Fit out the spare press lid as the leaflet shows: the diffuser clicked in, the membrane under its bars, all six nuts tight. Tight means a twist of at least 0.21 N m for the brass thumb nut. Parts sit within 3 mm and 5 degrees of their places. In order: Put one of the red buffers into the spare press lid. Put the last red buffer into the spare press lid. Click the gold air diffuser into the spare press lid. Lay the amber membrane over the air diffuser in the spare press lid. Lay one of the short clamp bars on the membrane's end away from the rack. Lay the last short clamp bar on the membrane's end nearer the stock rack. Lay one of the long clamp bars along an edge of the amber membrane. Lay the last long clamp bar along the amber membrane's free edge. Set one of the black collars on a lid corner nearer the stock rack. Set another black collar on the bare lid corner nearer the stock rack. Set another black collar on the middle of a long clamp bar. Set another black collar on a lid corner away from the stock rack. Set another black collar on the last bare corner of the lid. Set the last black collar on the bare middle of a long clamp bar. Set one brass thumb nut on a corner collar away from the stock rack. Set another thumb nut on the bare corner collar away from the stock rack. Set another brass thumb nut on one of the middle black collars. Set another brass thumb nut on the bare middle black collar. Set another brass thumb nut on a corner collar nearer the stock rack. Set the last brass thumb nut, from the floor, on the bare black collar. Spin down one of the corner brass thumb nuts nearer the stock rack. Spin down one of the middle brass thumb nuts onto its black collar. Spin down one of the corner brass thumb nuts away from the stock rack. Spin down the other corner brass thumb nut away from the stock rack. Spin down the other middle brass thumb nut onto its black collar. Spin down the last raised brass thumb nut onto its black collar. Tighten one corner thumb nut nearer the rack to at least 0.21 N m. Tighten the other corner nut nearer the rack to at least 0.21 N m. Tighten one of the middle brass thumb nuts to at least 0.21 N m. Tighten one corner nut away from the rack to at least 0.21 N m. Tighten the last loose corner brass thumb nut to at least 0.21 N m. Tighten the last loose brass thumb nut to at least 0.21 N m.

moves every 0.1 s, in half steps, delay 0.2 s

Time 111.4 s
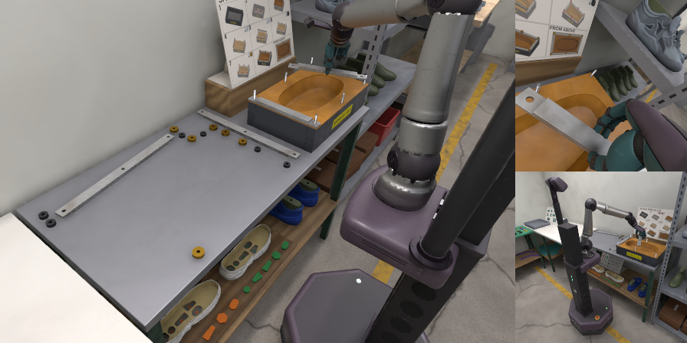C540 R568624542500600501523499597025t515527624i524567625m507567625r490543556l478542551e597541437

R558498624502532499500
R557498622500532500500
R552500616502530499500
R545502599503526500500
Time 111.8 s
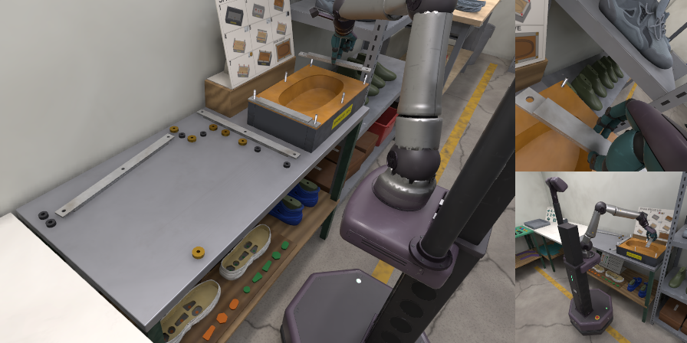C540 R579624564500600501542499591025t515527624i524567625m507567625r490543556l478542551e596548456

R535504575503520500500
R521504543
R510500518
R503498503502502499500
